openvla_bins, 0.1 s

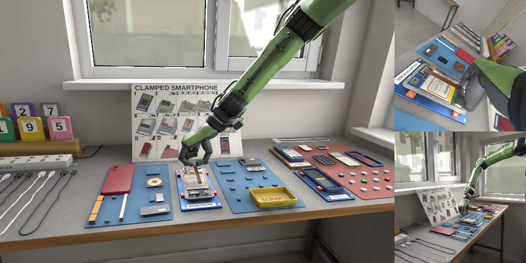R -10 108 700, -6 95 32, -99 -2 -13, 1, tips 17 35 106, 19 56 108, 6 45 62, -10 43 56. Base. Camera 375, 2 -95 -32

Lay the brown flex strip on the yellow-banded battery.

132 130 131 128 128 128 0 128 128 128 128 128 128 128 128 128 128 128 128 128 128 128
